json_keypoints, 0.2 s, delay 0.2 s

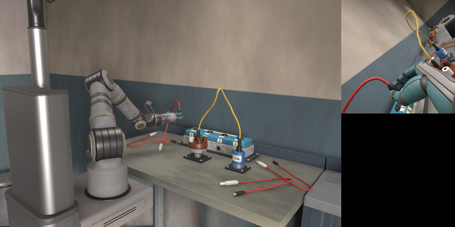R 612 144 187, 98 17 2, 17 -98 -1, 8, tips 13 31 103, 17 52 104, 4 52 105. Base. Camera -480 -706 463, 76 62 -19, 64 -77 1
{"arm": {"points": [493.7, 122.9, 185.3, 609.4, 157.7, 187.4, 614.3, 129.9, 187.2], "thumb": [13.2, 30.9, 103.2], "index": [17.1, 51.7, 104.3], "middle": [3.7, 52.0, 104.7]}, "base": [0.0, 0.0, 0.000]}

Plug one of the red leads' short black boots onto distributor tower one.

{"arm": {"points": [445.8, 78.6, 171.8, 565.5, 66.1, 172.3, 561.8, 46.4, 172.2], "thumb": [15.5, 44.0, 98.1], "index": [17.4, 43.7, 101.5], "middle": [3.9, 46.5, 102.7]}, "base": [0.0, -0.1, 0.000]}
